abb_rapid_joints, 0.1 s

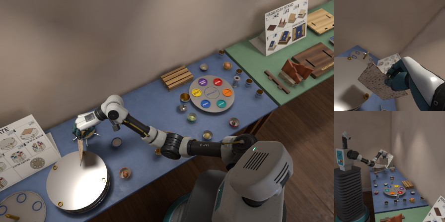R joints 55 0 75 40 -75 -35, 710 -96 278, 34 32 -89, 64 61 46, 0, tips 15 39 124, 21 55 125, 3 52 125, -12 52 121, -28 50 109. Torso joints 342. Base. Camera 212 237 1268, 15 -50 -85, -95 -32 2
MoveAbsJ [55.1,0.2,74.6,40.3,-74.9,-34.7], vmax, fine, tool0;
g_MoveTo 0.0;
Set_thumb [14.7,39.2,124.4];
Set_index [20.6,54.8,125.1];
Set_middle [3.4,52.4,124.7];
Set_ring [-12.1,51.9,121.0];
Set_little [-27.6,49.9,108.9];
Set_torso [342.0];
Set_base [0.0,0.0,0.0];

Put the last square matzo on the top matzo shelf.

MoveAbsJ [56.2,-4.7,70.9,40.1,-73.0,-39.1], vmax, fine, tool0;
Set_thumb [13.3,53.2,119.4];
Set_index [20.1,49.0,123.3];
Set_middle [4.0,47.4,122.1];
Set_ring [-12.1,51.8,120.9];
Set_little [-27.6,49.8,108.9];
Set_base [0.0,-0.2,0.0];
